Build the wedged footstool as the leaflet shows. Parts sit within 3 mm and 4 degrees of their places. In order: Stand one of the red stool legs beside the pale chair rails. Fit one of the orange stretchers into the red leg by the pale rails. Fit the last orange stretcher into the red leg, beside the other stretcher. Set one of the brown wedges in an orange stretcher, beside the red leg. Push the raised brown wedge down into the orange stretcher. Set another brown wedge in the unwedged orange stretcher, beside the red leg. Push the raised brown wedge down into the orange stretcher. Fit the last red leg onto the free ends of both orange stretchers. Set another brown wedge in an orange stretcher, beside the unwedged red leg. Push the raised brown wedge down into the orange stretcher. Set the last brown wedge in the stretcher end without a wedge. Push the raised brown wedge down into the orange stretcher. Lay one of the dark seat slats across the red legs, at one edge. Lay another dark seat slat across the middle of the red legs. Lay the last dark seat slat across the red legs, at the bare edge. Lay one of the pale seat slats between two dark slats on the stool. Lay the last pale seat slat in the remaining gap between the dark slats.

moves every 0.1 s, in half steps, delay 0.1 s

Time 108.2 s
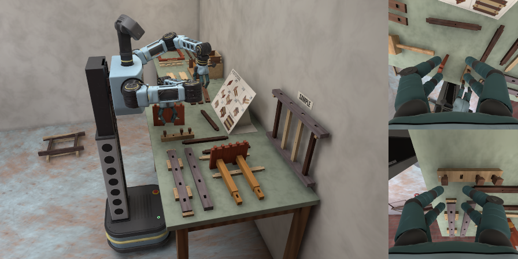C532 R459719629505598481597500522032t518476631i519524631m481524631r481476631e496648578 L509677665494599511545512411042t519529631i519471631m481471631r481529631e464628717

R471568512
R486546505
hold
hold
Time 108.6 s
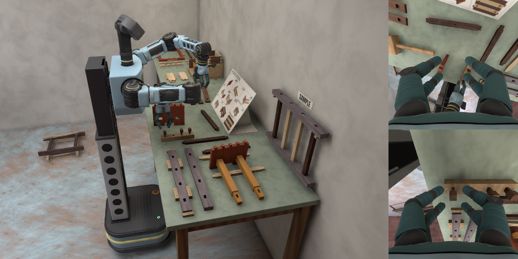C532 R455728631504598481598500522032t518476631i519524631m481524631r481476631e496653582 L510677665494599511545512411042t519529631i519471631m481471631r481529631e464628717

R498504498500500500500
hold
R498500498
hold
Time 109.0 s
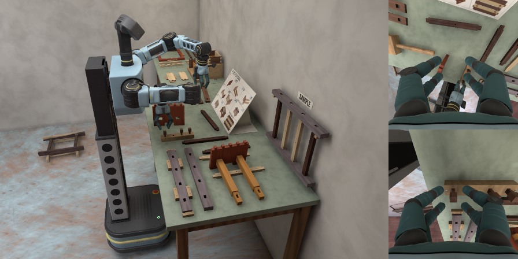C532 R455728631504598481598500522032t518476631i519524631m481524631r481476631e496653582 L510677665495599511545512411042t519529631i519471631m481471631r481529631e464628717

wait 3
R498500498
hold
hold
R500516498
R500530496502498500500
R500542496
R498542496
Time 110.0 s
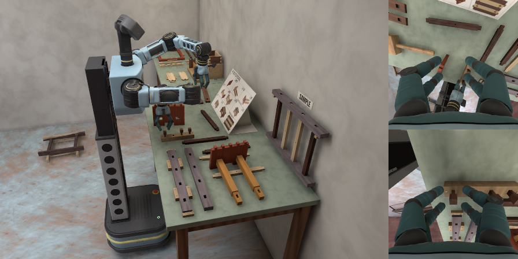C532 R455731631504598482597500523032t518476631i519524631m481524631r481476631e496655582 L510677665495599511545512411042t519529631i519471631m481471631r481529631e464628717

R498532496
R498518498502500498500
hold
hold
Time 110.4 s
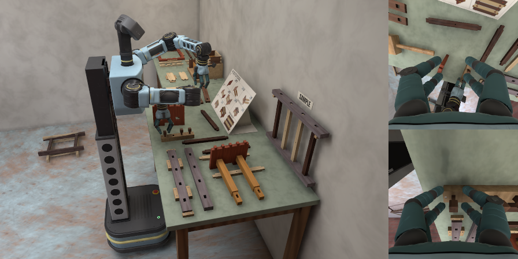C532 R455736631504598482597500523032t518476631i519524631m481524631r481476631e495657582 L510677665495599511545512411042t519529631i519471631m481471631r481529631e464628717

hold
hold
Rt500490500i500510500m500490500r500509501
Rm500483495r500517495
Rm500483494r500517494
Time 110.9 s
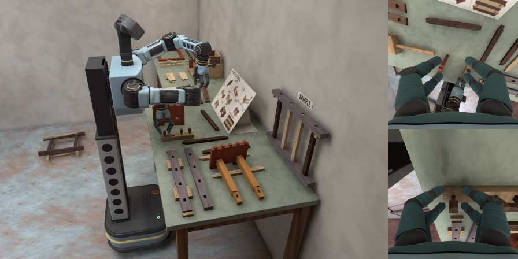C532 R455736631505598482597499523045t518469631i519530631m481516631r481483631e495657582 L510677665495599511545512411042t519529631i519471631m481471631r481529631e464628717

Rm500484493r500517493
Rm500484493r500516493
Rm500484493
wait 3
R498478498
R500452498
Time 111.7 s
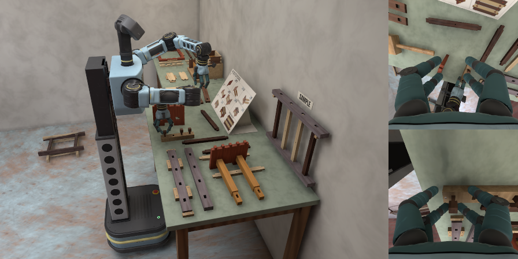C532 R455736631505598482597499523052t518466631i519534631m481514629r481485630e495656582 L510677665495599511545512411042t519529631i519471631m481471631r481529631e464628717

R508416493
R519394483
R551398456500498500500
R583416430
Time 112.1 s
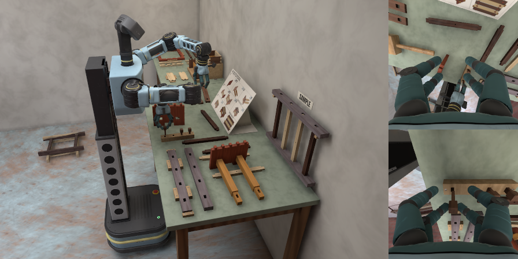C532 R458721629505598483597499523052t518466631i519534631m481514629r481485630e497649577 L509677665495599511545512411042t519529631i519471631m481471631r481529631e464628717

R612438408
R625454395500496500500
R629460391
R631464391498496500500
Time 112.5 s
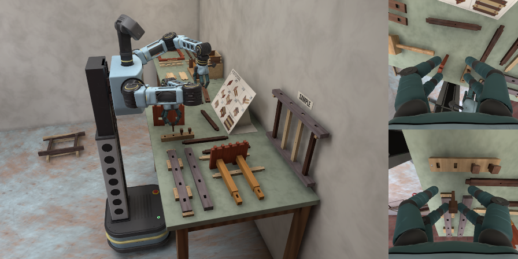C532 R476713614505599484597500524052t518466631i519534631m481514629r481485630e494643552 L510677665495599511545512411042t519529631i519471631m481471631r481529631e464628717

R631464391e442480366
R633466390498496500500
R633466390
R633466390
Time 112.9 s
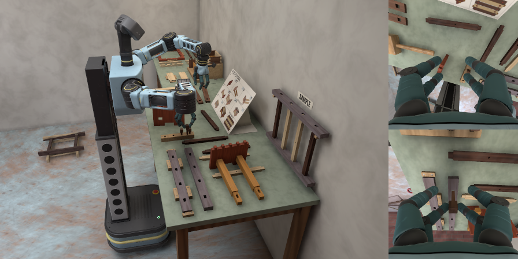C532 R494708600504599484597500526052t518466631i519534631m481514629r481485630e485641532 L510677665495599511545512411042t519529631i519471631m481471631r481529631e464628717

R633464388498498498500
R633468388498496498500
R625490389
R613518392e478510473
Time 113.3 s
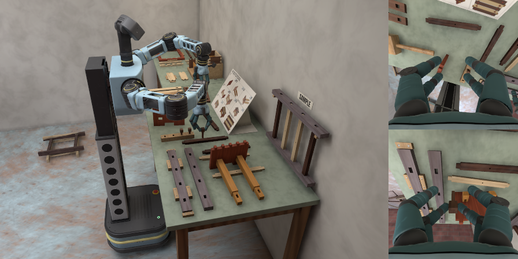C532 R517703581504599484596500528052t518466631i519534631m481514629r481485630e478641523 L510677664495599511545512411042t519529631i519471631m481471631r481529631e464628717

R582556410e487516483
R551582432
R523586456
R508574477
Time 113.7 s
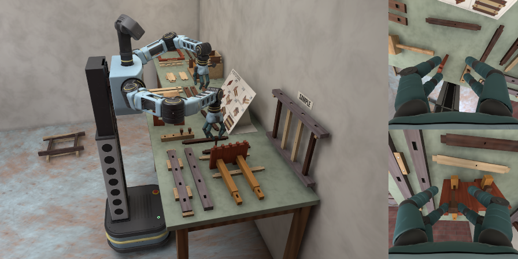C532 R527711570504599484596501528052t518466631i519534631m481514629r481485630e477644521 L510677664495599511545512411042t519529631i519471631m481471631r481529631e464628717

R501548490
hold
hold
hold
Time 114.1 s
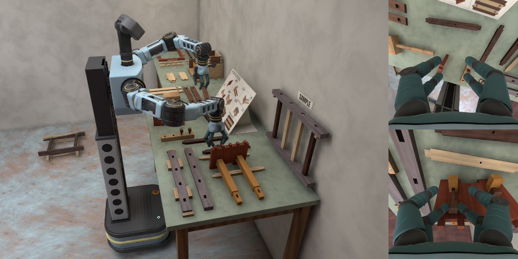C532 R528719568505598483596500528052t518466631i519534631m481514629r481485630e477646521 L510677664495599511545512411042t519529631i519471631m481471631r481529631e464628717

R496500500
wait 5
R498498502
hold
hold
R498498500502498500500
